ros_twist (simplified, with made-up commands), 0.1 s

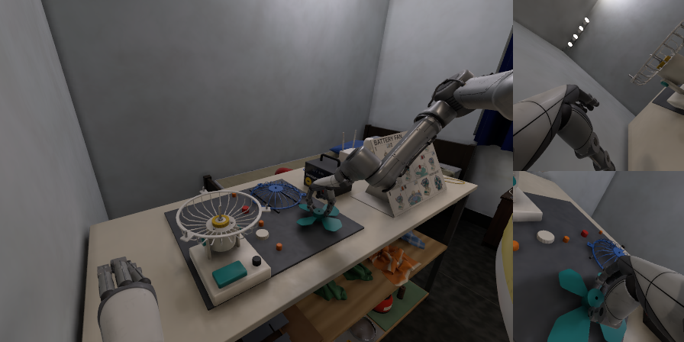R 500 -353 57, 0 0 -100, 100 -6 0, 31, tips 15 26 134, 26 74 135, 7 73 135, -11 43 67. L 544 255 157, 81 -3 -59, -56 29 -78, 104, tips 9 10 133, 25 -112 135, 7 -113 135, -11 -113 131. Base. Camera 210 315 507, 60 -69 -39, -76 -65 -1

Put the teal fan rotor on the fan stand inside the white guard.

right_twist: {linear: {x: 0.058, y: -0.006, z: 0.212}, angular: {x: 0.00, y: 0.00, z: 0.00}}
right_gripper: {position: 0.016}
right_thumb: {thumb_x: -0.002, thumb_y: 0.012, thumb_z: 0.002}
right_index: {index_x: 0.000, index_y: 0.000, index_z: 0.000}
right_middle: {middle_x: 0.000, middle_y: 0.000, middle_z: 0.000}
right_ring: {ring_x: 0.000, ring_y: 0.000, ring_z: -0.009}
left_twist: {linear: {x: 0.000, y: 0.000, z: 0.000}, angular: {x: 0.00, y: 0.00, z: 0.00}}
left_gripper: {position: 0.104}
left_thumb: {thumb_x: 0.000, thumb_y: 0.000, thumb_z: 0.000}
left_index: {index_x: 0.000, index_y: 0.000, index_z: 0.000}
left_middle: {middle_x: 0.000, middle_y: 0.000, middle_z: 0.000}
left_ring: {ring_x: 0.000, ring_y: 0.000, ring_z: 0.000}
cmd_vel: {linear: {x: 0.000, y: 0.000}, angular: {z: 0.00}}
